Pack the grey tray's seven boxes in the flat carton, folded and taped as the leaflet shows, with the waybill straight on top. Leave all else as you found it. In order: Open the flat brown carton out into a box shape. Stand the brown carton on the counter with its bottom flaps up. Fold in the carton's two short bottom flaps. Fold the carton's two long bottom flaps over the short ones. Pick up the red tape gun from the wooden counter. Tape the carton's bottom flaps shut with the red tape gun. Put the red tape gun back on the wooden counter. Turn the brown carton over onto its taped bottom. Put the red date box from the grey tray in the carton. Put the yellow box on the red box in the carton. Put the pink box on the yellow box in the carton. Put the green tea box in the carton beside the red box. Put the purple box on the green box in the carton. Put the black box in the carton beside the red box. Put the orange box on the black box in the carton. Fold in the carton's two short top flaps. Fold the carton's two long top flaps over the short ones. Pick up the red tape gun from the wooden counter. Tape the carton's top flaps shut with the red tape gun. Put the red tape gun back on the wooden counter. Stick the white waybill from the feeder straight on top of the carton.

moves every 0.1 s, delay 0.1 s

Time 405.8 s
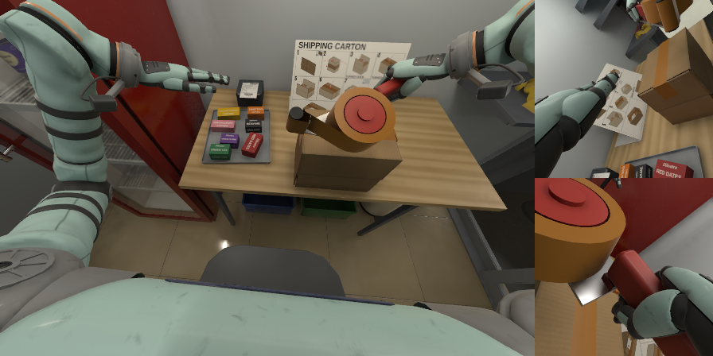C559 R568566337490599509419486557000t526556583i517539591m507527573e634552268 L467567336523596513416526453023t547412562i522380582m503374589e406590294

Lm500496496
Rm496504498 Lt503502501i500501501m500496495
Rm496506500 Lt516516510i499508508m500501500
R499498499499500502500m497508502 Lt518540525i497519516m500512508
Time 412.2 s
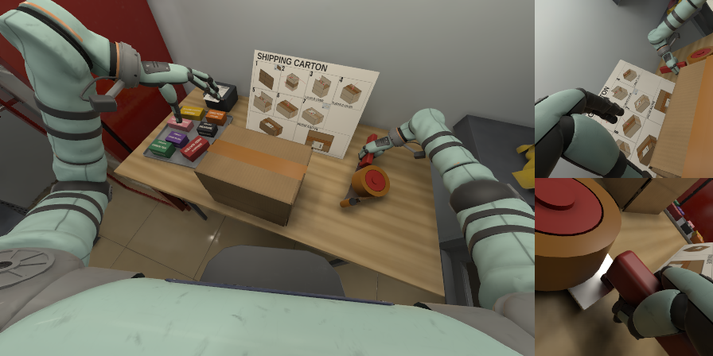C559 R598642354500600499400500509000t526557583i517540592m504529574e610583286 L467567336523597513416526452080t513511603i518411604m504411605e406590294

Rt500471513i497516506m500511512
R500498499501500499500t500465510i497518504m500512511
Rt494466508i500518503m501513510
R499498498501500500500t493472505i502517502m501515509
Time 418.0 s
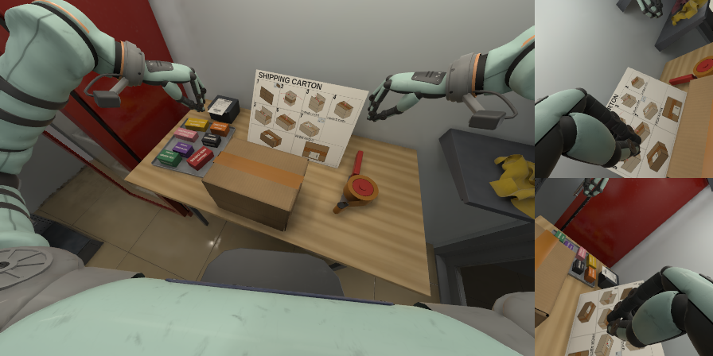C558 R562565331480597517426474562000t512535604i518542605m503541604e638548260 L468565340522597513416526452000t512464604i518458605m504460604e385563288

Re499491498 L499496499i500501500m500499500e495477493
R500499498 Lm501500500
hold
hold
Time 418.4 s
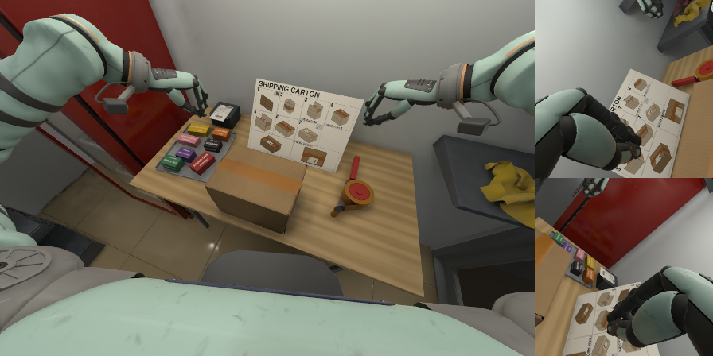C557 R562567333480597517426474562000t512535604i518542605m503541605e638549260 L467568341523597513416526452000t512466604i518459605m503459604e383558286

hold
B499502498
B496510490
Rt500503499 B490523478
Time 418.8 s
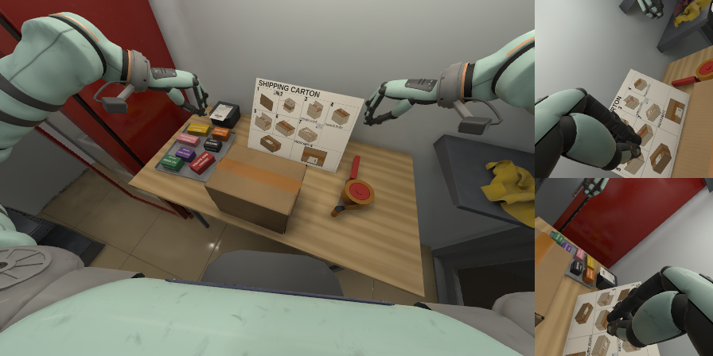C557 R562567333480596517426474562000t512535604i518542605m503541605e637548260 L467568341523597513416526452000t512466604i518459605m504459605e382558285

B485536466
B482546458
B480552453
B480553451
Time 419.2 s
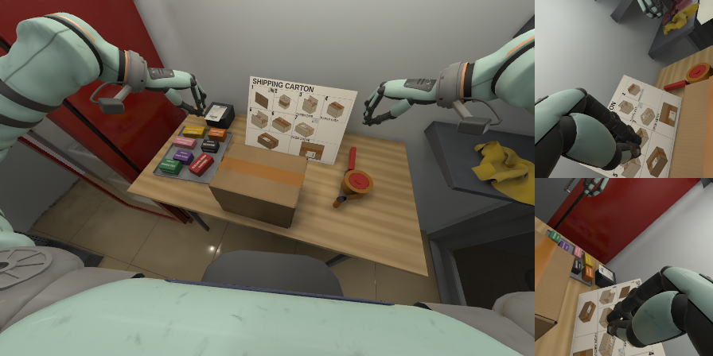C557 R561567332480596517426473562000t512535604i518542605m503541605e635548260 L466567340522597513416526452000t512466604i518459605m504459605e379558284

B481550453
B483543459
B487533469
B492521481
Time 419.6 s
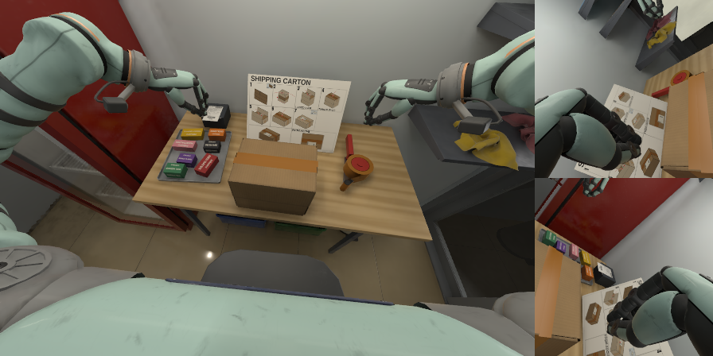C557 R563567333481597517426474562000t512535604i518542605m503541605e640549261 L468568342523596513416527452000t512466604i518459605m504459605e385558287

Rt501503499
hold
hold
hold
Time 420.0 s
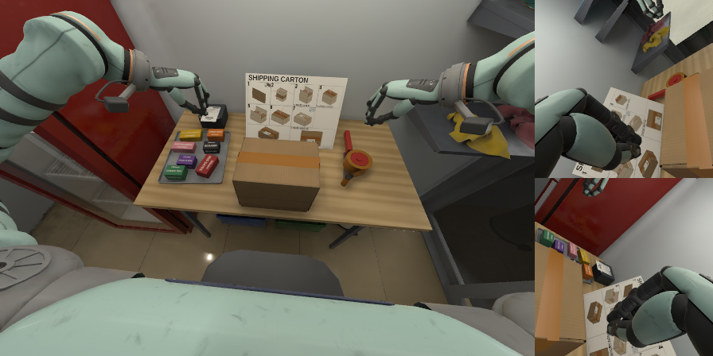C557 R563567333480597517426474562000t512535604i518542605m503541605e639548260 L468568341523596513416526452000t512466604i518459605m504459605e384558287

Li499502499
Lt501496499
hold
Lt501496499
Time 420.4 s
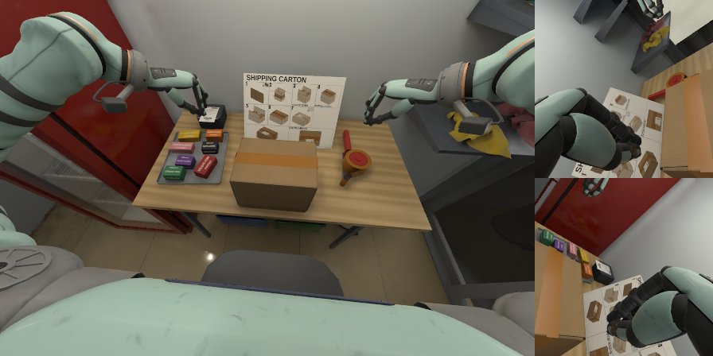C557 R562567332480596517426474562000t512535604i518542605m503541605e637548260 L467568341523597513416526452000t512466604i518459605m504459605e382558285

hold
hold
R502515502495498513500 L499514503493502488500t501496499
R502531505491497526500 L495530506486504476500i501500500
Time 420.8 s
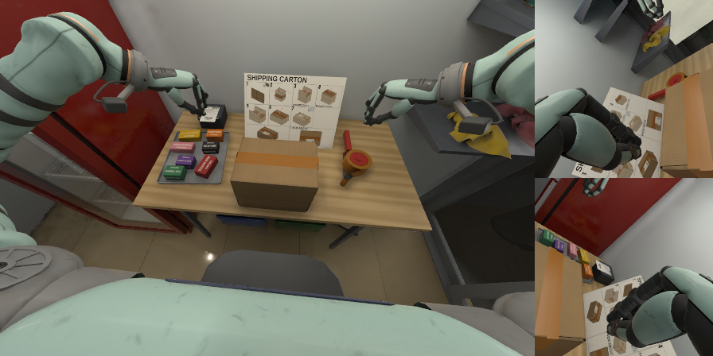C557 R562567333480597517426474562000t512535604i518542605m503541605e638548260 L467568341523597513416526452000t512467604i518460605m504459605e383558286

R503537508489498530500 L493537508483504473500
R503537508489498531500 L493537509483504473500
R502538507489497531500 L495537508483504472500i500499500
R502539507490497530500e471569499 L496538507483504472500t500497499
